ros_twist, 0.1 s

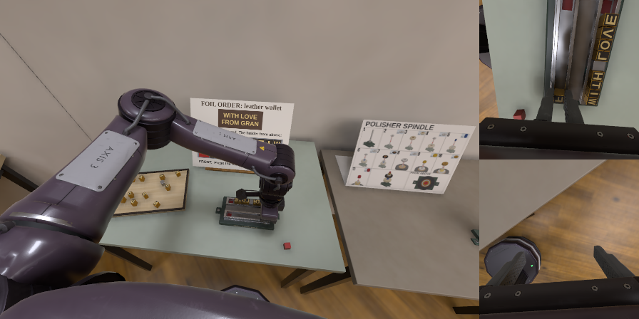R 223 -641 85, 0 0 -100, -39 -92 0, 110. L 405 -23 57, 0 0 -100, 100 9 0, 16. Base. Head 11 49. Camera 132 12 655, 64 13 -75, 20 -98 0

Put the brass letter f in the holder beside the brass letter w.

right_twist: {linear: {x: 0.000, y: 0.000, z: 0.000}, angular: {x: 0.00, y: 0.00, z: 0.00}}
right_gripper: {position: 0.110}
left_twist: {linear: {x: 0.000, y: 0.000, z: 0.000}, angular: {x: 0.00, y: 0.00, z: 0.00}}
left_gripper: {position: 0.000}
cmd_vel: {linear: {x: 0.000, y: 0.000}, angular: {z: 0.00}}
head: {pan: 0.00, tilt: 0.00}
